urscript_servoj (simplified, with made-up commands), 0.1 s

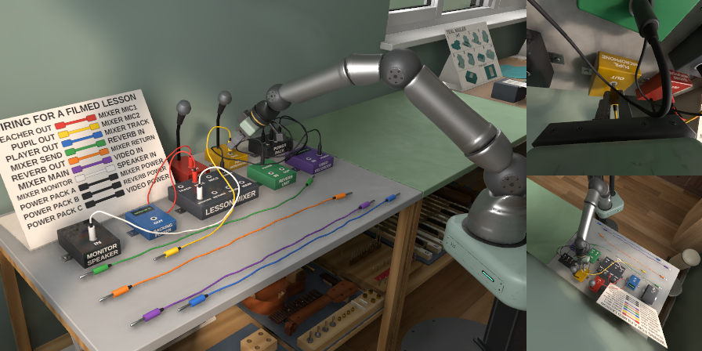R joints 33 46 -16 74 33 23 -27, 618 -514 70, 51 -40 -76, 63 78 1, 12. Torso joints 328. Base. Camera 994 938 687, -28 -86 -43, -95 30 3
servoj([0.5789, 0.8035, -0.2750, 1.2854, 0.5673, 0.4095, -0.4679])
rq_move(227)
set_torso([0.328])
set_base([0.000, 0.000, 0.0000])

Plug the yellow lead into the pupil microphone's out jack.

servoj([0.5816, 0.8180, -0.2704, 1.2859, 0.5686, 0.3965, -0.4721])
rq_move(254)
set_base([0.000, 0.000, -0.0005])
